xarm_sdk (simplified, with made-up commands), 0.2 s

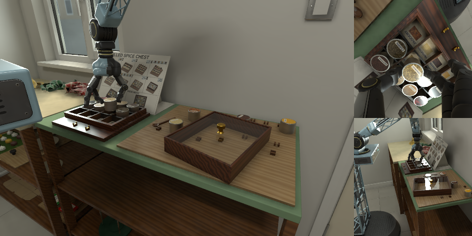R 545 326 104, -4 1 -100, -87 50 4, 48, tips 0 -37 175, 30 94 176, 0 34 178, -30 94 177. Base. Camera 94 -457 381, 69 60 -40, 66 -76 0
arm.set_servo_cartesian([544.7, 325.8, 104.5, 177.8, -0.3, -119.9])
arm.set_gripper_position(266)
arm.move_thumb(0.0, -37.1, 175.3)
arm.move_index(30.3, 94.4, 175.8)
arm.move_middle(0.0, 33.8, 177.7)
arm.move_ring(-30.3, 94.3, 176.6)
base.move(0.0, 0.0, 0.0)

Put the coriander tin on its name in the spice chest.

arm.set_servo_cartesian([544.6, 325.4, 103.1, 177.8, -0.3, -119.9])
arm.set_gripper_position(182)
arm.move_thumb(0.0, -3.8, 163.5)
arm.move_index(30.3, 94.5, 175.7)
arm.move_middle(0.0, -14.5, 155.7)
arm.move_ring(-30.3, 94.9, 176.0)
